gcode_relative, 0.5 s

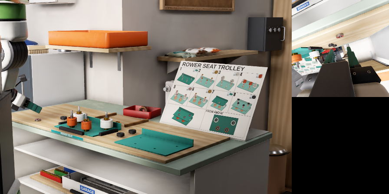R 804 -11 75, 57 -64 -52, 79 60 13, 42. Base. Camera -1092 -309 449, 98 -9 -17, -9 -100 0

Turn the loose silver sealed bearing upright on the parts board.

G91 G1 X6.1 Y6.6 Z-7.7 A-6.0 B3.2 C3.6 S41.7
